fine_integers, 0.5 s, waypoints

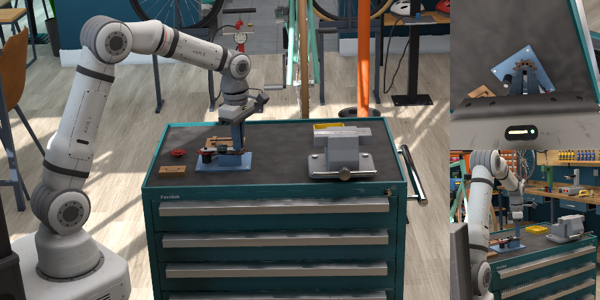R 573 -56 68, 0 0 -100, -95 -30 0, 7. Base. Camera -640 -1465 856, 58 71 -40, 75 -66 -6
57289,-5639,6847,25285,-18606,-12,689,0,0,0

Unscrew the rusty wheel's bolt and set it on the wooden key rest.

57314,-5637,6812,30770,-6169,-12,39,29,0,1
